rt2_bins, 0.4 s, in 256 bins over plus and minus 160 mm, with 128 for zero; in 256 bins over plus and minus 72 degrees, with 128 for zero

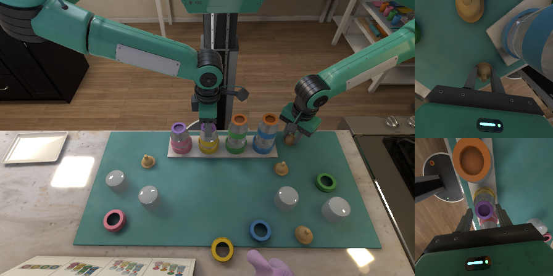R 450 -43 123, -1 -1 -100, 100 0 -1, 54. L 428 239 31, 0 0 -100, -71 -71 0, 31. Base. Camera 905 -28 668, -60 -3 -80, -2 100 -2

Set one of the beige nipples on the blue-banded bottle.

0 128 128 129 128 128 128 117 129 124 176 128 128 127 201 128 128 128
